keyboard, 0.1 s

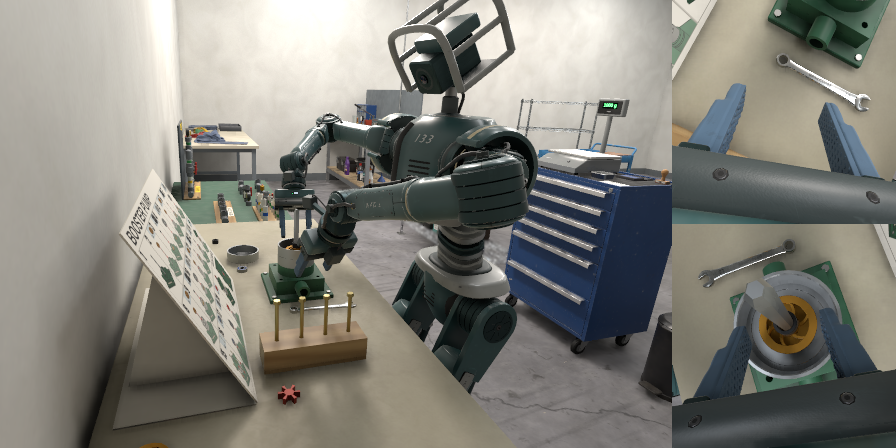R -94 367 1106, 11 81 -58, -98 0 -17, 58. L -35 369 871, -31 81 49, 84 0 54, 62. Base. Camera 523, 1 29 96, 100 -4 0

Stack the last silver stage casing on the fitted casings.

R> a7 r5 w15 e1
